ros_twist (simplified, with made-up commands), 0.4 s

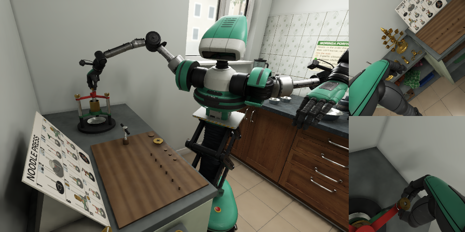R 374 -721 236, 0 0 -100, -10 -100 0, 22, tips 16 28 124, 24 65 125, 6 65 124, -10 43 56, -22 42 51. L 322 412 321, 1 0 -100, -87 50 -1, 96, tips 15 12 123, 21 -106 124, 4 -106 125, -13 -107 122, -28 -104 102. Base. Camera 1003 339 539, -77 -51 -39, -57 82 5

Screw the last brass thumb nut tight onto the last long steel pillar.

right_twist: {linear: {x: 0.001, y: 0.000, z: -0.002}, angular: {x: 0.00, y: -0.01, z: -1.64}}
right_gripper: {position: 0.007}
right_thumb: {thumb_x: 0.000, thumb_y: 0.000, thumb_z: -0.001}
right_index: {index_x: 0.000, index_y: 0.000, index_z: 0.000}
right_middle: {middle_x: 0.000, middle_y: 0.000, middle_z: 0.000}
right_ring: {ring_x: 0.000, ring_y: 0.000, ring_z: 0.000}
right_little: {little_x: 0.000, little_y: 0.000, little_z: 0.000}
left_twist: {linear: {x: 0.000, y: 0.000, z: 0.000}, angular: {x: 0.00, y: 0.00, z: 0.00}}
left_gripper: {position: 0.096}
left_thumb: {thumb_x: 0.000, thumb_y: 0.000, thumb_z: 0.000}
left_index: {index_x: 0.000, index_y: 0.000, index_z: 0.000}
left_middle: {middle_x: 0.000, middle_y: 0.000, middle_z: 0.000}
left_ring: {ring_x: 0.000, ring_y: 0.000, ring_z: 0.000}
left_little: {little_x: 0.000, little_y: 0.000, little_z: 0.000}
cmd_vel: {linear: {x: 0.000, y: 0.000}, angular: {z: 0.000}}
